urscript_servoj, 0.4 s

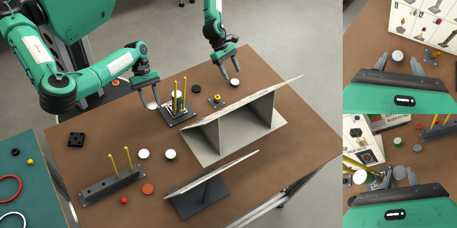R joints 92 18 -110 117 -133 100 129, 547 -68 114, 63 -30 -72, -43 -90 0, 40. L joints 89 59 -116 106 34 -37 -108, 674 317 58, 69 -13 -71, -17 -99 1, 64. Torso joints 599. Camera 1061 -548 1080, -36 42 -83, 76 65 0
servoj([1.5993, 0.3102, -1.9261, 2.0469, -2.3208, 1.7377, 2.2462]) # right
rq_move(162) # right
servoj([1.5583, 1.0240, -2.0193, 1.8512, 0.5953, -0.6483, -1.8919]) # left
rq_move(107) # left
set_torso([0.599])

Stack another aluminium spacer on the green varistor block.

servoj([1.6741, 0.1052, -1.8672, 1.9398, -2.1959, 1.7485, 2.2266]) # right
rq_move(203) # right
servoj([1.5436, 1.0196, -2.0170, 1.8439, 0.5783, -0.6436, -1.8797]) # left
set_torso([0.606])
